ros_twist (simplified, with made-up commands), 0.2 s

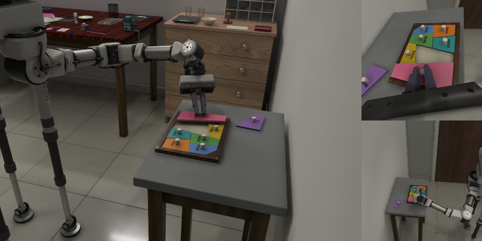R 753 155 801, 37 -66 -66, -88 -47 -2, 13. Base. Camera 987 -734 1262, -28 83 -48, 94 34 3

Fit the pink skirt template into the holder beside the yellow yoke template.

twist: {linear: {x: 0.001, y: -0.001, z: -0.017}, angular: {x: 0.00, y: 0.00, z: 0.00}}
gripper: {position: 0.000}
cmd_vel: {linear: {x: 0.000, y: 0.000}, angular: {z: 0.00}}
